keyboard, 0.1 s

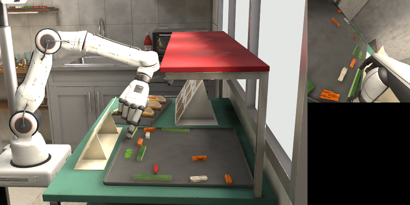R -97 500 1399, -26 96 4, -16 0 -99, 76, tips 21 0 177, 21 133 178, 9 61 91, -14 58 82, -31 58 74. Base. Camera 540, -1 27 96, 100 2 0

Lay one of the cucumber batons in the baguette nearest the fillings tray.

> d1 r3 w8 q3 x15 middle 0 1 0 little 0 1 -1
